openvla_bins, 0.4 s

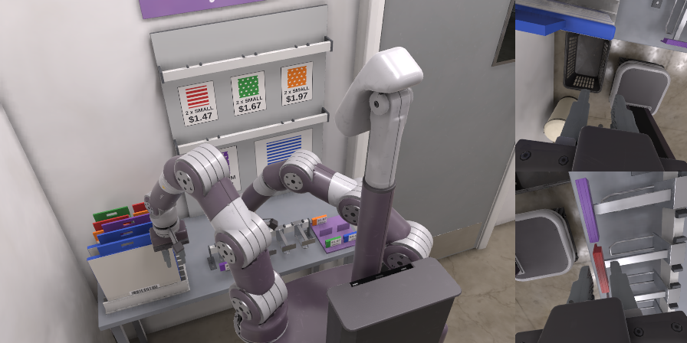R -30 276 1408, 5 77 63, -31 -59 75, 24. L -233 251 1206, 6 79 61, 95 -23 21, 30. Base. Camera 1184, -6 -79 -61

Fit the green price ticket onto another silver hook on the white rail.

150 107 122 128 128 128 82 128 128 128 128 128 128 82 128 128 128
